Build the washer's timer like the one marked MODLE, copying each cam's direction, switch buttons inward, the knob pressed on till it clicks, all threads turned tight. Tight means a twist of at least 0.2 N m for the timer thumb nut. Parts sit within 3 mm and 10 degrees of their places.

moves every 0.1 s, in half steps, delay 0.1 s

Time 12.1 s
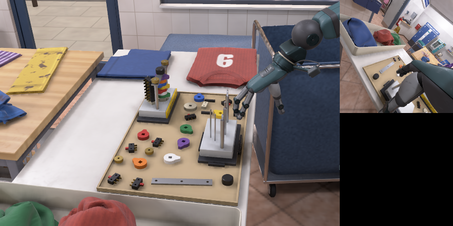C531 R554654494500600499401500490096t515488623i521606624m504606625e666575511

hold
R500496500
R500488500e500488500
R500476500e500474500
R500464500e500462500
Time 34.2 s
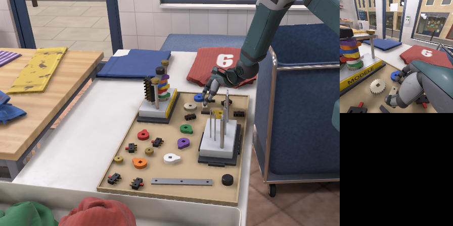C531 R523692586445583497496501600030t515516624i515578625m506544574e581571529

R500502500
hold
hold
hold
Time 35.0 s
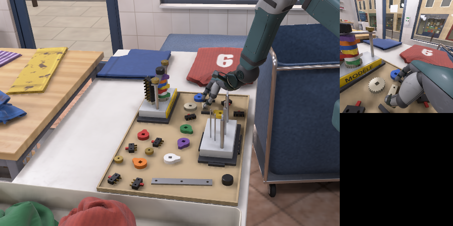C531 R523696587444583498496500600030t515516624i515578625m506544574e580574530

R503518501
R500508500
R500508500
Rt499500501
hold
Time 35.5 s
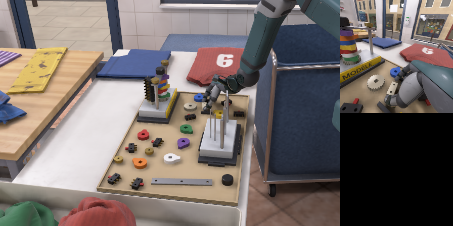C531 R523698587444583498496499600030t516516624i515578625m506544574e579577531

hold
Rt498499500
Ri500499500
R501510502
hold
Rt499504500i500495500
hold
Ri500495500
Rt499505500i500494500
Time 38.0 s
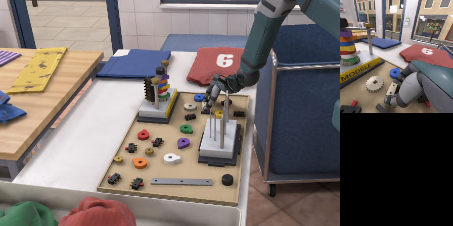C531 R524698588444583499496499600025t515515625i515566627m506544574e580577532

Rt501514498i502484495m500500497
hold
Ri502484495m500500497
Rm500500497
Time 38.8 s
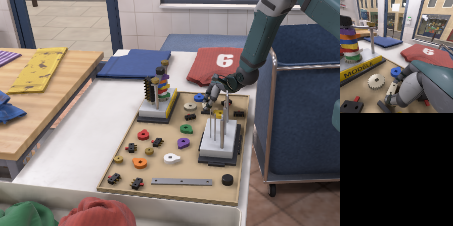C531 R523698586449586496492500600023t515516625i515564626m506544568e580576531

R489444444503442445500t501510499i502488497m500500497
R488446440499428437500t501512499i502487497m500500497
R485452439497418436500t501514498i502487496m500500497
R486456441495412437500i502486496m500501498
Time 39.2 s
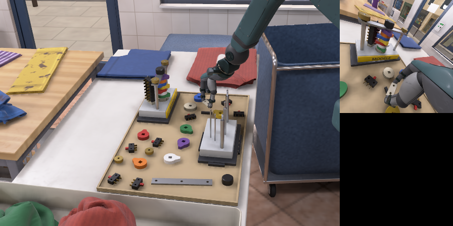C531 R523688574490598483452510587023t515515625i515563626m506544565e581564522

R486460441493410442500m500501498
R487464443489408448500
R488468442486406452500
R491470443481404456500
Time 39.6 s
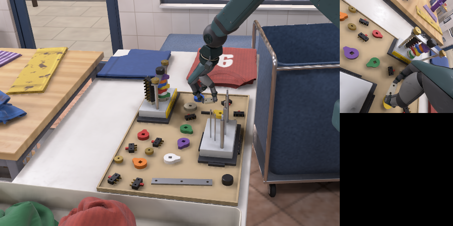C531 R523680563539591488418540541024t515515625i515563626m506545562e578561517

R494470444478404459500
R496470443474404463500
R499470442469404468500
R501472441465404469500
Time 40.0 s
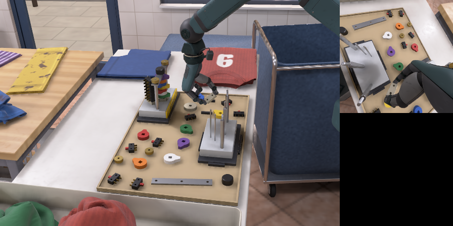C531 R523673552563577512427564476024t515515625i515563626m506545562e571566513

R504472442460406471500
R504470442456408473500
R506468441450410475500
R507466439445412478500
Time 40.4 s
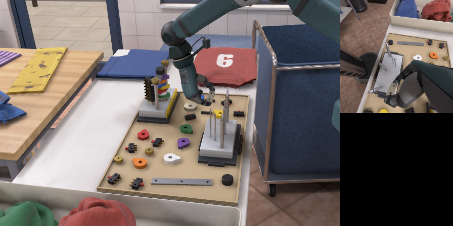C531 R523666540561571534475558423024t515515625i515563626m506545562e564570509

R507468434441414479500
R507470430439420480500
R506478432442430481500
R504496448454450485500
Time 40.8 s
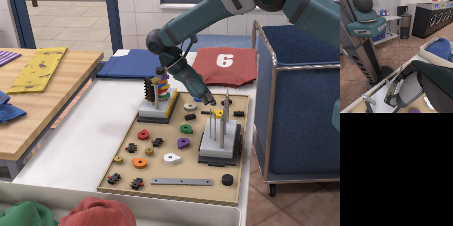C531 R524660526549579537534521408024t515515625i515563626m506545562e559574502

R503512466469468489500
R502514484482484494500
R501508493t501511499i502490497
R501502497497498499500t500508499i501492498m500500501
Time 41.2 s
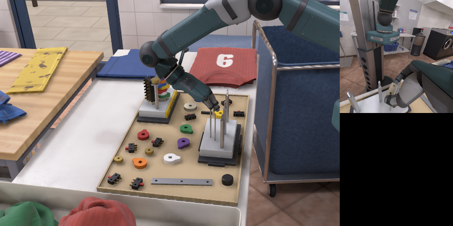C531 R524662520547583531554500416024t515515625i515563626m506545562e555578499

Rm500499503
Ri501492498
Rt501509499m500499503
hold
hold
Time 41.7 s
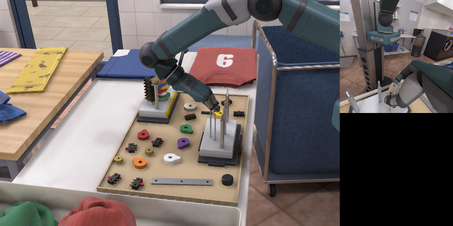C531 R524662519547583530555500416023t515515624i515563626m506544565e555578499

R500502500501500497500
R501502497500502496500
R502502495500500494500
R500502496500500494500
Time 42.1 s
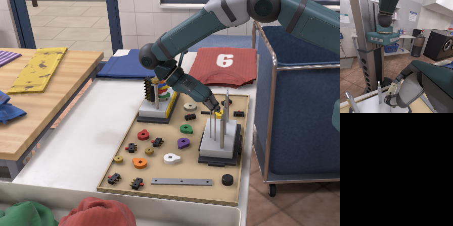C531 R525662519549582530554499416023t516515624i515563626m506544566e555579499

R500502496501502493500
R503504497501502491500
R503514497499502492500
R503524497500500494500m500500501
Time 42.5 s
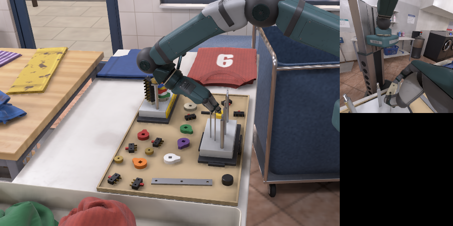C531 R525663518554579530553496415023t517515624i515563626m506544566e553582499

R501532497t499510499i501490498
R500538500t498511499i501489497m500501499
R500544500t499507499m500501498
R500556500500500500500t499506499i501495498
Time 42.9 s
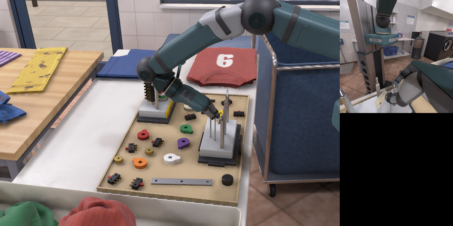C531 R525669518556578529553494415014t517520624i516556625m506544566e551587499

R500572500t499506499m500500498
R500584500t498507499i501495498
R497576499t498508499i501495498m500500498
R497558499t498507499
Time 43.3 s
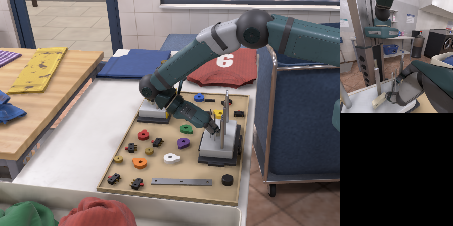C531 R526684518556577529552494415011t518523624i517553623m507545564e549596500

R497532499t498509499i501494499
hold
Rt496507499
R499506498t495507498i500493497
Rt496505499i500495498
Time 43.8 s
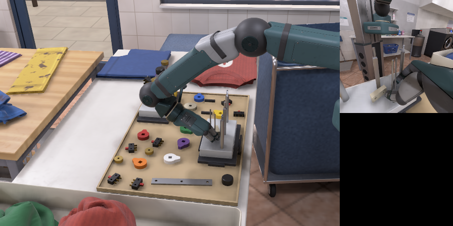C531 R526689518556578530553495415009t520524624i517553624m507545563e548602500

Rt498502500i500498500
Rt500499500i501502500
Rt500497500i500504500
Rt499495500i500506500
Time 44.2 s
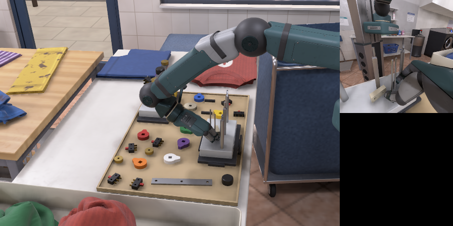C531 R525689518556578530553495415011t521523624i518553625m507545563e548602500

Rt496485500i499525500m500499505
Rt493483500i498529500m500499504
Rt491483500i497530499m500499509
Rt489487499i497524498
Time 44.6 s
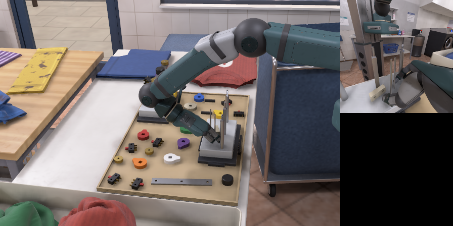C531 R525689518556578530553495415028t522513624i517569624m507544567e548602500

Rt488489499i498523499m500500506
Rt487490499i498523499
Rt492501501i499511502m500500502
R506500493t494503501i500506502
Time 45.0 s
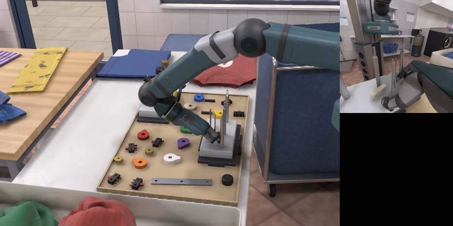C531 R525689519556578530552495415035t520509624i515573624m507543573e548602501

R506476493t495503500i500505501
R505446496t495504500i500505501
R505408496t498505500
R506388498503502501500
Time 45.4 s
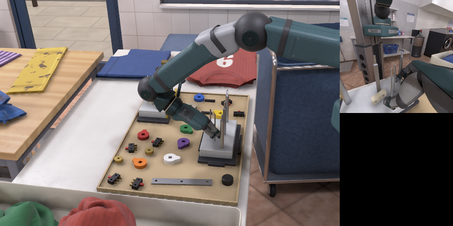C531 R525682518556578530553495415030t515512624i515572625m507543574e548598500

R505398496522514506500t500503500i500508500
R504426494545530514500i500509500
R502454495561548520500i500509500
R501472497567562526500
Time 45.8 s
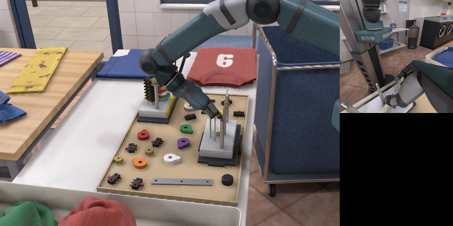C531 R525664518555574538539517410029t515515625i515576625m507543574e554580498

R499482503566572528500
R498484505561578531500i500498500
R499486509553582534500i500497500
R500484511548586536500i500497500
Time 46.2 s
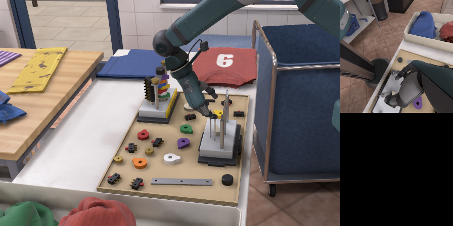C531 R525660518563567540485561422031t515516624i515580625m507543574e563564495

R504484514542588537500
R504486516533590538500
R505486517528590540500
R507486517522592543500
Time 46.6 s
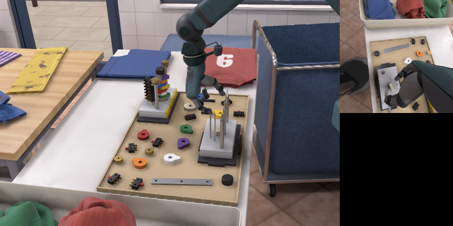C531 R526657520563576518431565470030t515515624i515578625m507543574e576550494

R509488516517592545500
R511490517511592547500
R512494519506590550500
R514496518501588554500
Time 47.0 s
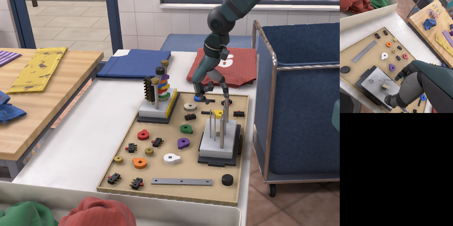C531 R527656522538592492413539530030t515515624i515578625m507543574e591540490

R518500516496586558500
R520504517491582560500
R520508517487576562500
R518510516485568563500
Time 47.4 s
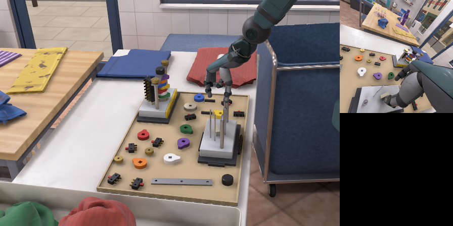C531 R529656525487597479437509577030t515515624i515578625m507543574e602535487

R514510513485552552500
R511508511490534537500
R506506508494520522500
hold
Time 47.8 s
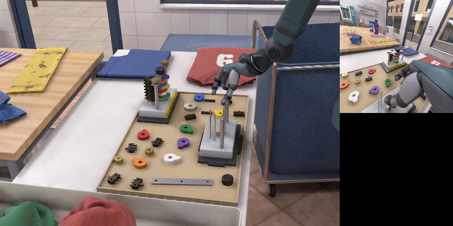C531 R530657527450584481465500594030t515515624i515578625m507543574e601535489

R501502502499502503500
hold
hold
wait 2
R500524504499504503500
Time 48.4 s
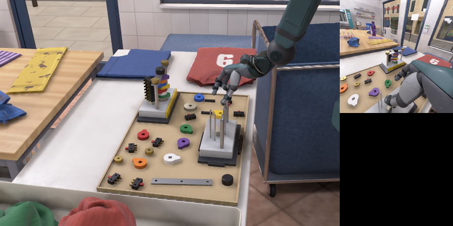C531 R530658528447583482467500595030t515515624i515578625m507543574e600536490

R499548507499506507500
R498562505497510512500
R501560502495514519500
R506558500494514522500
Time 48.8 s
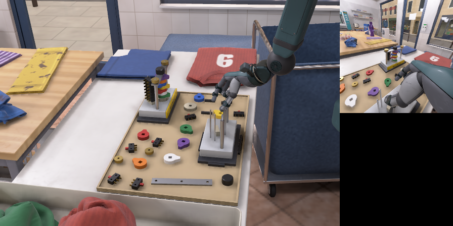C531 R529666529443580483471500596030t515515624i515578625m507543574e592541496

R506556500494514522500
R502560499495510519500
R502562499497508514500
R502558499499504509500
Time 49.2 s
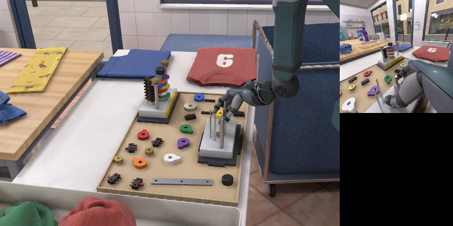C531 R530677529430570486480500598030t515515624i515578625m507543574e577555507

R502548499
R502532499
R500514500
R501504502
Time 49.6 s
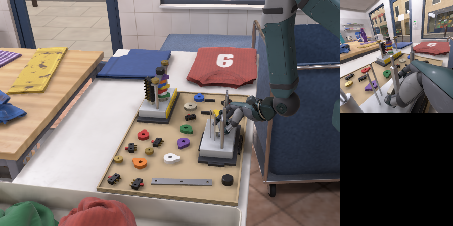C531 R530687529427567487482500598030t515515624i515578625m507543574e569567512

hold
hold
R500500500
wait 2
Rt500505500i500495500
hold
Ri500495500
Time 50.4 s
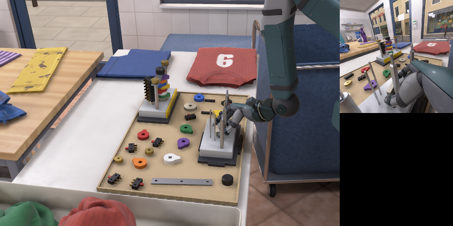C531 R530688529427567487482500598029t515516625i515578625m507543574e569568513

R500496500t500504500i500495500
R499476498t500504500i500495500
R499454498499500498500t500504500i500495500
R497440499501496493500t500502499i500497499
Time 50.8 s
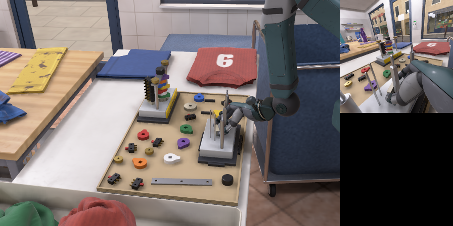C531 R530686529427567487482500598022t515521625i515572626m507543574e570566512

R497434499503494488500t500506499i501494499m500500498
R496434502505490481500t501510498i502490498m500500497
R496436500505486476500t501511498m500500497
R496434500505486476500t501511498i501489498m500500497
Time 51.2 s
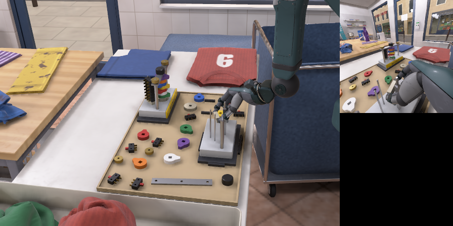C531 R530673529433573485478500597020t515522624i515571625m507543573e582550503

R495434498506484478500m500500497
R487438495508484483500m500500497
R474450485512478488500t501511498m500500497
R443490463525458483500
